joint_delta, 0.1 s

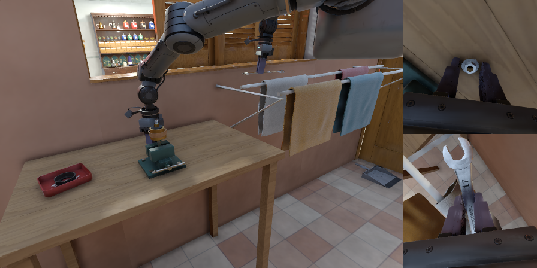R joints 2 119 -11 133 -55 13 -74, 339 -410 257, 12 7 -99, 50 -87 0, 18. L joints 80 4 -118 40 -64 15 -41, 616 134 19, 0 0 -100, 14 -99 0, 33. Torso joints 448. Base. Camera 65 742 370, 45 -82 -36, -88 -46 -4

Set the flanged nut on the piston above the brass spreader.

R500500500500500501500490 L498498499496502500499500 B500500500
